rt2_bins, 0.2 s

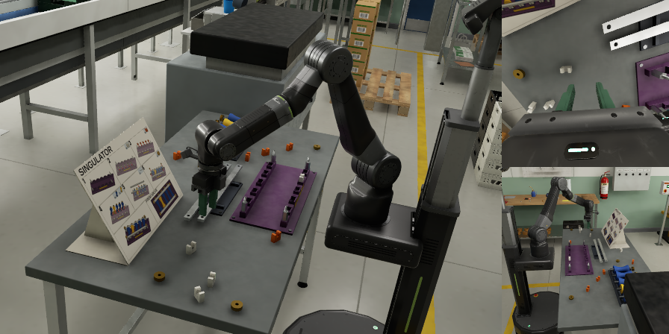R 502 339 130, 0 -1 -100, -22 -97 1, 40. Base. Camera 93 1577 916, 21 -87 -44, -96 -27 9

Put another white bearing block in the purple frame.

0 140 155 113 128 129 123 162 128 128 128
